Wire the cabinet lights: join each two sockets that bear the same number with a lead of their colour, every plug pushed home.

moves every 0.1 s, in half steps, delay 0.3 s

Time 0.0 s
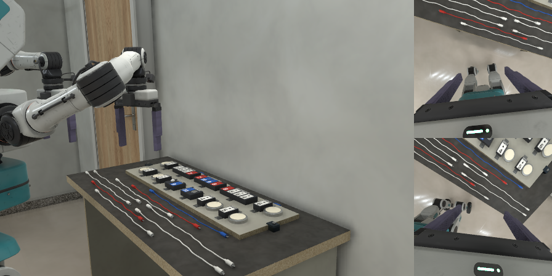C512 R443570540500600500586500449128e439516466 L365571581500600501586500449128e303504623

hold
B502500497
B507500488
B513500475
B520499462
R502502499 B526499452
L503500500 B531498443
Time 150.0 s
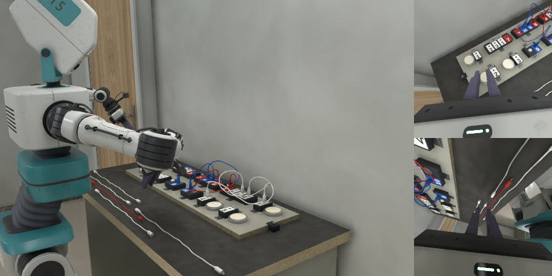C512 R437615582458570558427511433019e466556469 L414597696556582511520500402019e301541682

R494532500
R500514500
hold
hold
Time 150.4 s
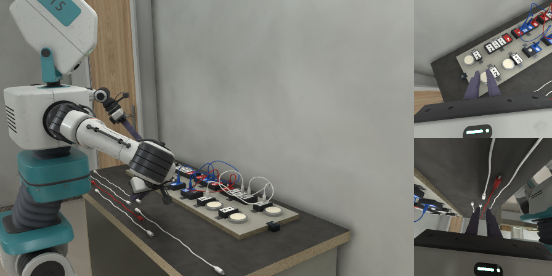C512 R428626583453558566419500442019e464562468 L414597696556582511520500402019e301542682

hold
hold
R503522500500502500500
R506544500
R504542502
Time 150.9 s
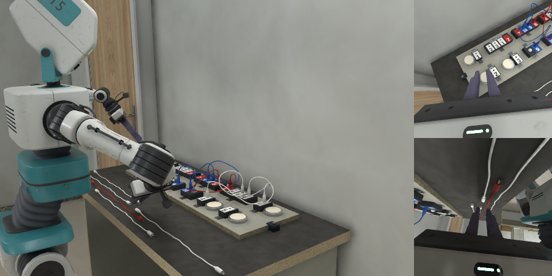C512 R428629584453558567418500442019e464563468 L414597696556582511520500402019e301541682

R501530502
R500516500
hold
hold
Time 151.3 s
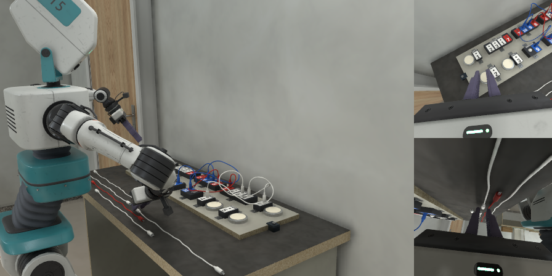C512 R429635584453558567418500443019e464566470 L414597696556582511520500402019e301541682

R500502500498500501482
hold
hold
hold
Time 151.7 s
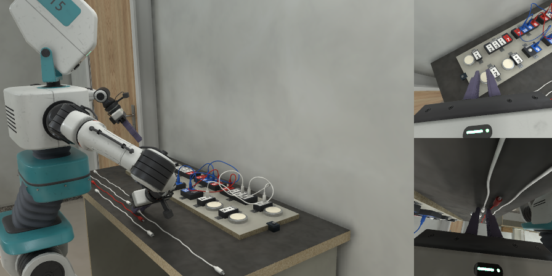C512 R429637584454557567418500443019e464567470 L414597696556582511520500402019e301541682

hold
hold
hold
hold
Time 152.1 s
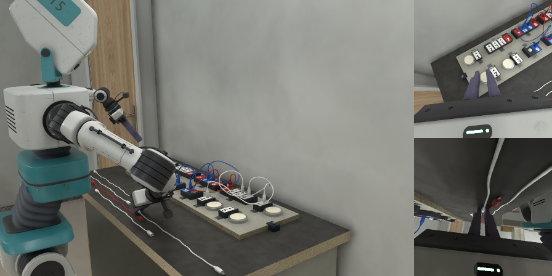C512 R429637584453557567418499443010e464567470 L414597696556582511520500402019e301541682

R504472499498498494500e506476498
R507440499495494488500
R512428498492488481500
R520434496489484475500
R530440493488482471500
